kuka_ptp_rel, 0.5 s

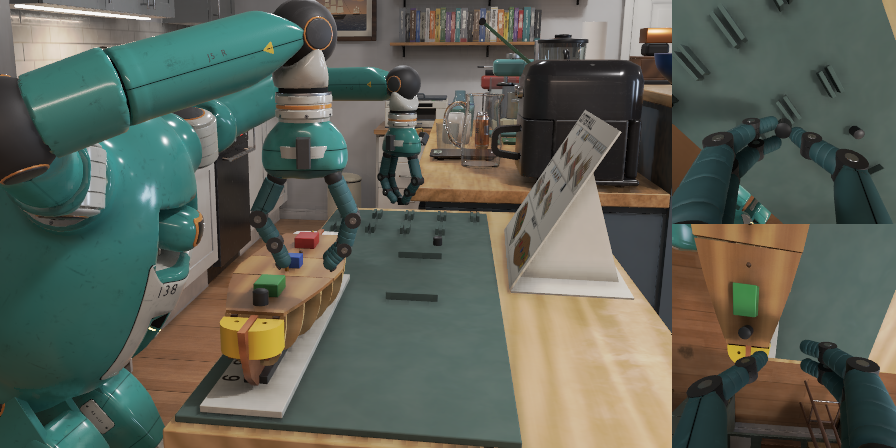R joints 117 99 -66 109 112 -104 31, 438 -353 167, 1 1 -100, 99 17 1, 35, tips 0 -27 146, 12 25 146, -12 26 146. L joints 111 98 -77 101 -75 92 -9, 483 405 86, 0 0 -100, 79 -62 -1, 9, tips 0 14 144, 12 -15 146, -12 -10 145. Torso joints 381. Base. Camera 597 -1119 384, -16 96 -23, 99 16 0

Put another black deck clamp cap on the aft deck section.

R: PTP_REL {A1 -0.21, A2 0.01, A3 -0.13, A4 0.05, A5 -0.07, A6 0.22, A7 -0.07}
R: GRIP(35.1)
L: PTP_REL {A1 6.78, A2 -7.70, A3 0.48, A4 12.39, A5 2.71, A6 1.09, A7 25.78}
L: GRIP(0.0)
SET_torso({t1 1.1})
